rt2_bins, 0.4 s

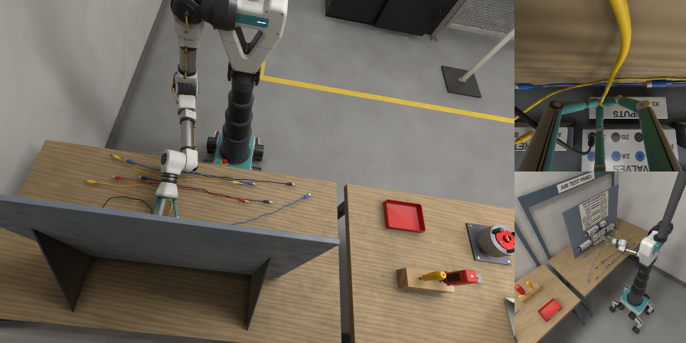R 676 -221 846, 94 1 -34, 16 87 47, 5, tips 0 -8 198, 8 4 197, -9 4 197. Base. Camera 911 23 1964, -45 7 -89, -10 99 13

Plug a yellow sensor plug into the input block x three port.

0 128 128 128 128 128 128 248 128 133 126 123 125 125 132 126 125 128 128 128
